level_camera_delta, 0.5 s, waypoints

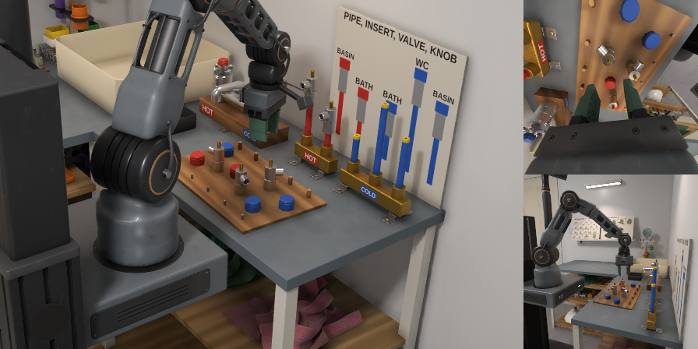R 41 760 1577, 0 100 0, -46 0 -89, 39. Base. Camera 1667, 2 48 88, 100 -5 0

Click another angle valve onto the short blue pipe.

R403547566500540501500 B500500500
